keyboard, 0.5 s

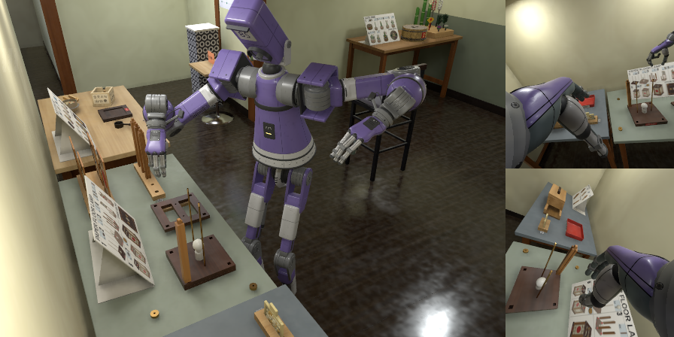R -320 718 1220, -1 100 -1, 2 -1 -100, 40, tips 15 19 124, 24 74 126, 6 75 125, -10 40 66. L 270 605 1109, -42 91 6, 66 26 70, 96, tips 15 12 123, 21 -106 124, 4 -106 125, -13 -107 122. Base. Camera 1095, -1 51 86, 100 2 0

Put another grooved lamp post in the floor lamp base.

R> a45 w108 e13
